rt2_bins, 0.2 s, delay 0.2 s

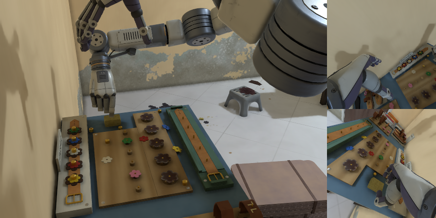R 650 -269 32, 0 0 -100, -7 100 0, 29, tips 16 16 107, 16 77 108, 7 44 74, -10 40 66, -21 39 60. L 611 27 355, 0 0 -100, -100 0 0, 96, tips 15 12 123, 21 -106 124, 4 -106 125, -13 -107 122, -28 -104 102. Base. Camera 608 659 546, -12 -87 -48, -99 14 -1

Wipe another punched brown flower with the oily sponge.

0 128 127 118 128 128 128 178 128 128 128 128 128 128 128 128 128 128 128 128 128 128 128 128 128 128 128 128 128 0 128 128 128 128 128 128 128 128 128 128 128 128 128 128 128 128 128 128
